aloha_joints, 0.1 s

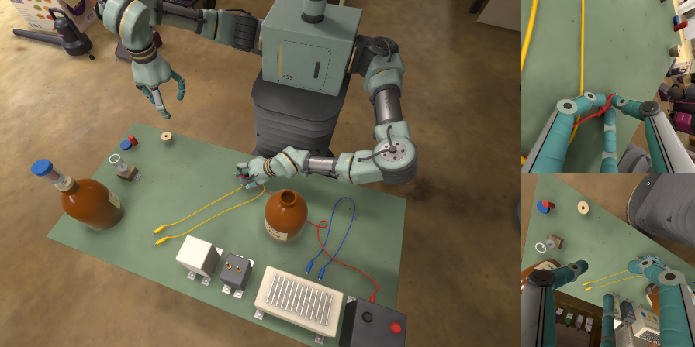R joints 131 55 -101 106 -111 134 93, 407 -309 310, 0 0 -100, 0 100 0, 66, tips 0 -41 147, 35 20 146, -35 21 147. L joints 91 19 -117 112 77 -25 -161, 407 -109 15, 0 -70 -72, 0 -72 70, 12, tips 0 13 147, 14 -4 145, -13 -4 146. Torso joints 247. Base. Camera 828 139 850, -47 -20 -86, -34 94 -3
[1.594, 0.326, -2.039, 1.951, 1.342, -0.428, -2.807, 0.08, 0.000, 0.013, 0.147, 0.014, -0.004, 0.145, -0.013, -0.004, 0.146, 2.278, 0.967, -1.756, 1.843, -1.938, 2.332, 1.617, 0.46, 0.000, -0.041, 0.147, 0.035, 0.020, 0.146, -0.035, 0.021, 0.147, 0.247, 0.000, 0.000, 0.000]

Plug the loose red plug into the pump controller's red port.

[1.588, 0.325, -2.039, 1.950, 1.335, -0.434, -2.800, 0.00, 0.000, 0.010, 0.145, 0.010, -0.006, 0.144, -0.008, -0.005, 0.144, 2.278, 0.967, -1.756, 1.841, -1.939, 2.332, 1.616, 0.46, 0.000, -0.041, 0.147, 0.035, 0.020, 0.146, -0.036, 0.021, 0.147, 0.247, 0.000, 0.000, -0.001]
